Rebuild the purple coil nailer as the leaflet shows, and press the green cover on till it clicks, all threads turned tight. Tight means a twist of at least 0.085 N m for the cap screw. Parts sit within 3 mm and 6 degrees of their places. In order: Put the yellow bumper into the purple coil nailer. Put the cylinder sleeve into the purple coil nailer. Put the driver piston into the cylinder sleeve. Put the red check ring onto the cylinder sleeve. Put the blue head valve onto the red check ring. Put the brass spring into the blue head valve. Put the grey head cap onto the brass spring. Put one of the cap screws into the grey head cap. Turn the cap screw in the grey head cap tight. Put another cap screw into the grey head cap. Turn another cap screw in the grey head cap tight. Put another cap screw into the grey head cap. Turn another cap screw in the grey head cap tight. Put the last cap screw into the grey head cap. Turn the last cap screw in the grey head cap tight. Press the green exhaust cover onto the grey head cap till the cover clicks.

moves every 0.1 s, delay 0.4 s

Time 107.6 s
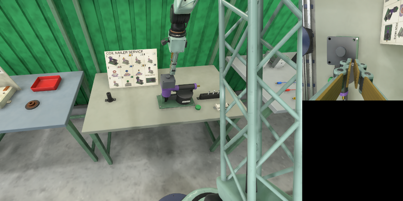C548 R536634444501600500505500600007e542474354

R500500500500540500500
R501500500500526500500
R501500500500510500500
hold
hold
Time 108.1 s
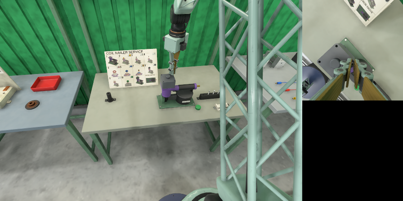C548 R536634444501600500578499562007e542474354

R500500500500500500510
hold
hold
hold
hold
hold
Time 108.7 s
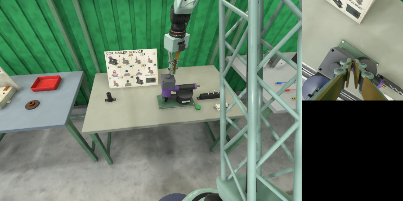C548 R536634444500600500584500554007e542474354

R500500500500493500500
R500500500500477500500
R500500500500464500500
R500500500500460500500
R500500500500460500500
R500500500499460500500
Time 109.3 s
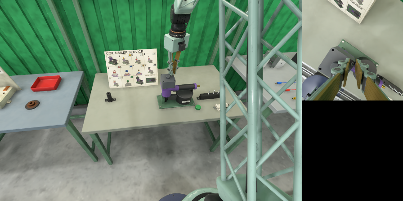C548 R536634444500600500579500562018e542474354

R500500500499459500500
R500500500500459500500
R500500500500460500500
R500500500500460500500
R500501500500460500500
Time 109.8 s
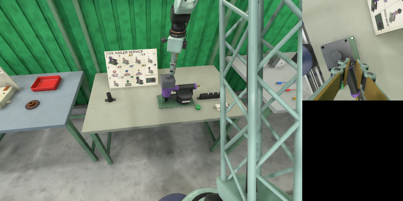C548 R536634444500600500515500599018e542474354

R500499500500459500500
R500499500500459500500
R500500500499459500500
R500500500499460500500
R500501500500460500500
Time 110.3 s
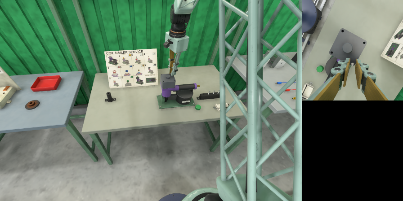C547 R536634444500600500441500581018e542473354

R500500500500460500500
R500500500500460500500
R500500500500460500500
R500500500500459500500
R500500500500459500500
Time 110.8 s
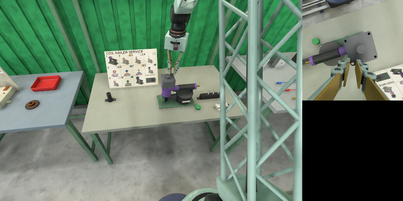C548 R536635444500600500401500516018e542474354

R500501500500460500500
R500500500500460500500
R500499500500459500500
R500500500499459500500
R500500500500460500500
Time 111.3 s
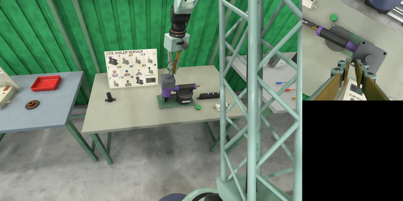C548 R536635444500600500418500443018e542474354

R500501500500460500500
R500499499500460500500
R500500500500460500500
R500500500500459500500
R500500500500459500500
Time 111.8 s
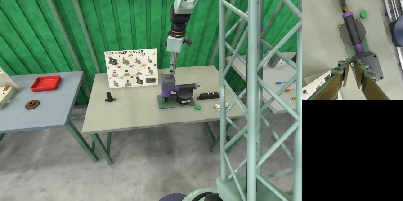C548 R536635444500600500474500403018e542474354

R500500500500460500500
R500500500500460500500
R500500500500460500500
R500500500500469500500
R500500500500485500500
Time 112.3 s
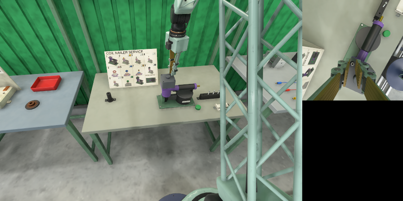C548 R536634444500600500549500413018e542473354

hold
hold
R500500500500500500482
hold
hold
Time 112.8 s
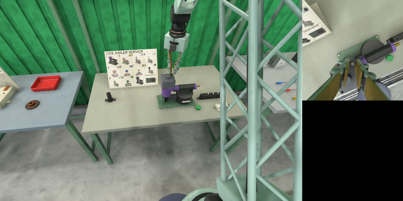C548 R536634444500600500590500456018e542473354

hold
hold
hold
R500500500500510500500
R500500500500526500500
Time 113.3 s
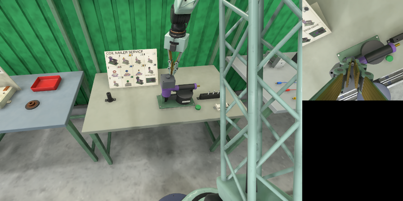C548 R536634444500600500590500456008e542473354

R500500500500537500500
R500500500500540500500
R500500500500541500500
R500500500500540500500
R500500500500540500500
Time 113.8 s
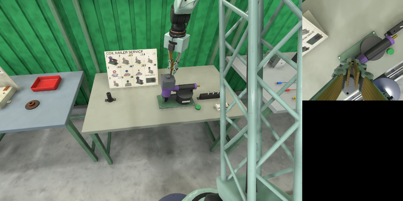C548 R536634444500600500570500428007e542474354

R501500500500541500500
R501500500500541500500
R500500500500540500500
R500500500500540499500
R500500500500540499500
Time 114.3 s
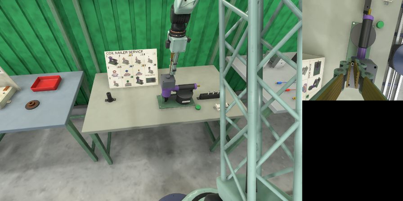C548 R536634444500600500500500400007e542474354

R500500500501540500500
R501500500501541501500
R501500500500541500500
R500500500500541500500
R500500500500540500500
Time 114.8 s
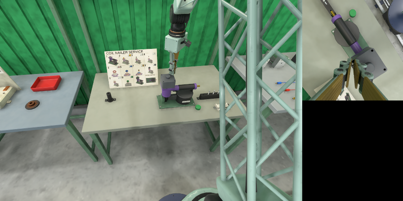C548 R536635444501600500430501428007e542474354

R500500500500540500500
R500500500500540500500
R500500500500540500500
R500500500500540500500
R500500500500541500500
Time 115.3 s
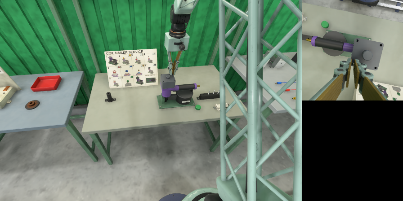C547 R536635444500600500400500490007e542474354

R500500500501541500500
R500500500501540500500
R500500500500540500500
R500500500500540500500
R500500500500541500500
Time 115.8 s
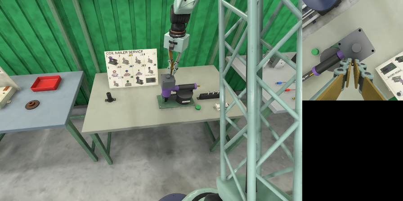C548 R536635444501600500427500569007e542474354

R500500500501541500500
R500500500501540500500
R500500500500540500500
R500500500500541500500
R500500500500540500500
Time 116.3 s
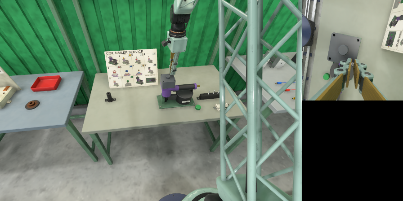C548 R536635444501600500496500600007e542474354

R500500500501540500500
R500500500501540500500
R500500500501528500500
R500500500500512500500
hold
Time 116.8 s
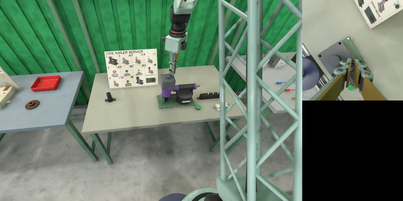C548 R536635444501600500567500574007e542474354

hold
R500500500500500500510
hold
hold
hold
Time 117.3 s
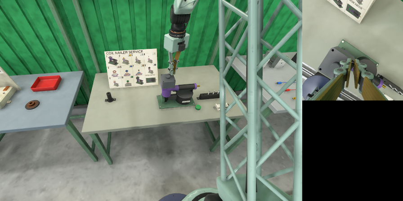C548 R536635444501600500584499555007e542474354

R500500500500494500500
R500500500500479500500
R500500500500466500500
R500500500500460500500
R500500500499459500500
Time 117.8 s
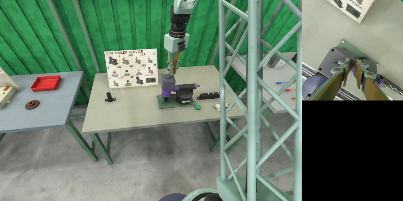C548 R536635444501600500582499558018e542474354

R500500500499459500500
R500500500500460500500
R500500500500460500500
R500500500500459500500
R500501501500459500500
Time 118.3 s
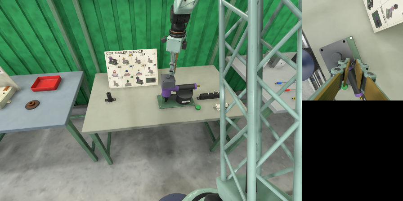C548 R536635444501600500523500597018e542474354

R501500500500460500500
R500500500499460500500
R500500500499459500500
R500500500500460500500
R500500500500460500500
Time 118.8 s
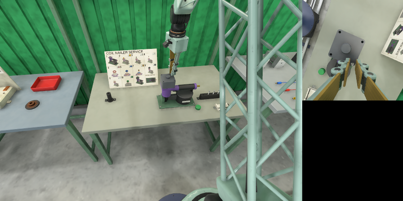C548 R536635444501600500449500586018e542474354

R500500500500459500500
R500500500500459500500
R500499500500460500500
R500500500499460500500
R500501500499460500500
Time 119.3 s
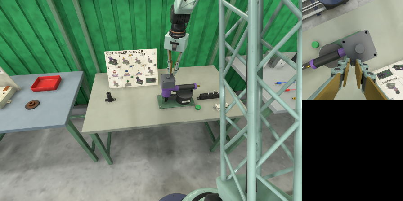C548 R536635444501600500403500525018e542474354

R500500500500459500500
R500499500500459500500
R500500500500460500500
R500501500500460500500
R500500500500460500500
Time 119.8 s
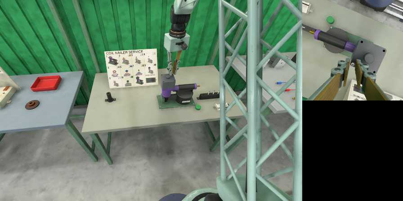C548 R536635444500600500413500451018e542474354

R500499500500459500500
R500500500500459500500
R500500500500460500500
R500500500500460500500
R500500500499460500500
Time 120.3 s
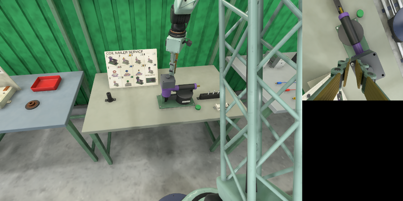C548 R536635444500600500465500406018e542474354

R500500500500459500500
R500501500500460500500
R500500499500460500500
R500500500500459500500
R500500500500467500500
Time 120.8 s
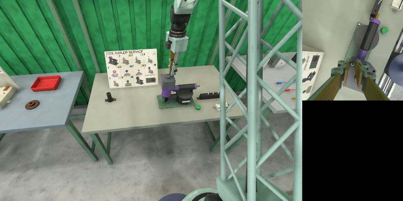C548 R536635444500600500548500412018e542474354

R500500500500484500500
R500500500500496500500
hold
R500500500500500500482
hold
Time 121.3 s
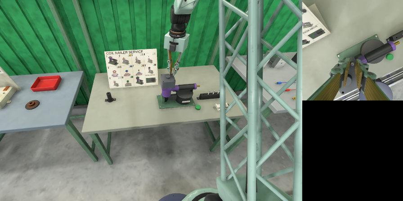C548 R536635444500600500589500455018e542474354

hold
hold
hold
hold
R500500500500508500500
R500500500500524500500
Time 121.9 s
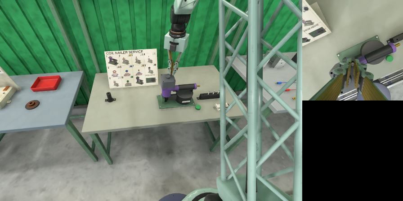C548 R536635444500600500590500456008e542474354

R500500500500536500500
R500500500500539500500
R500500500500539500500
R500500500500540500500
R500500500500540500500
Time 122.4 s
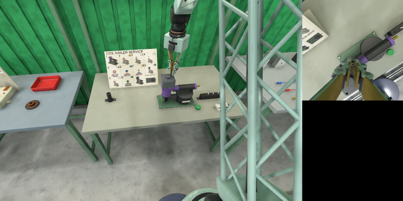C548 R536635444500600500576500435007e542474354

R500500500500539500500
R500500500500540500500
R500500500500540500500
R500500500500540499500
R500500500501539499500
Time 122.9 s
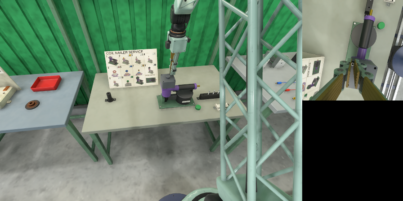C548 R536635444500600500504500400007e542474354

R500500500501539500500
R500500500500540501500
R500500500500540501500
R500500500500539500500
R500500500500539499500
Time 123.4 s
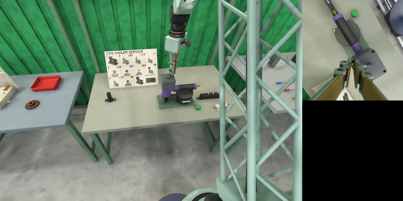C547 R536635444501600501434501425007e542474354

R500500500500540500500
R500500500501540500500
R501500500501540500500
R500500500500540500500
R500500500500539500500
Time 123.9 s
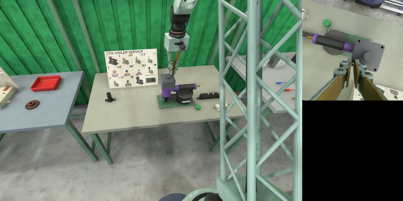C548 R536635444501600500400501491007e542474354

R500500500500539500500
R500500500500540500500
R500500500501540500500
R500500500501540500500
R500500500500539500500
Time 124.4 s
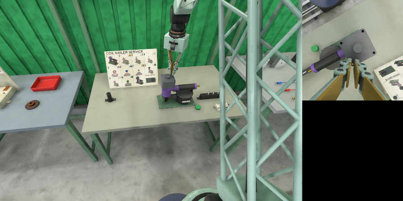C548 R536635444501600500422501562007e542474354

R500500500500538500500
R500500500500531500500
R500500500501523500500
R501500500500519500500
R500500500500519500500
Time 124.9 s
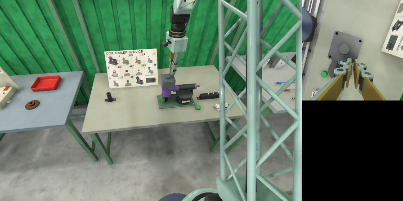C548 R536635444501600500478501598007e542474354

R500500500500519500500
R500500500501518500500
R500500500501518500500
R500500500500518500500
R500500500499512500500
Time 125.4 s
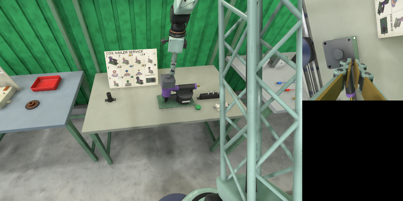C548 R536635444501600500524500597008e542474355

hold
hold
R500500500501500500516
hold
R500500500500500500500
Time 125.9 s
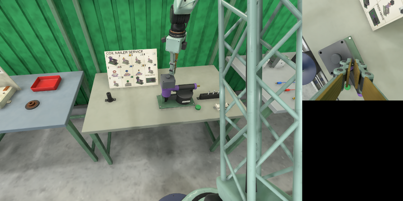C548 R536635444501600499546500589008e542474354

hold
hold
hold
hold
hold
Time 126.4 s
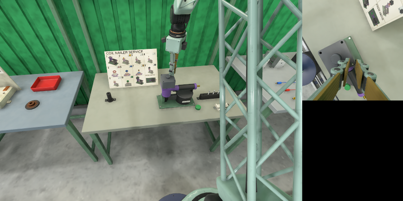C548 R536635444501600500546500589025e542474354

R501488500
R505478500500498500500
R522484500500490500500
R540501501500483500500
R550515501499480501500
R551519500499479500500
R551522501500479499500
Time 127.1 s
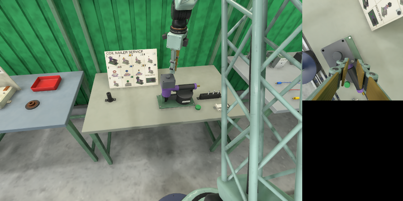C547 R540629444501600501540499592025e544471352

R550523500500479499500
R550523500501479499500
R551524500501479499500
R551523499500479499500
R550522500500479499500
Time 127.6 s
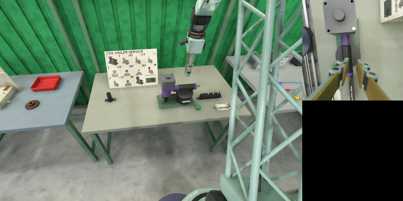C547 R567639444500600500502500600025e559476357

R550523500500479498500
R549523500501479498500
R545525500501481498500
R540525500501484498500
R527522500500489498500
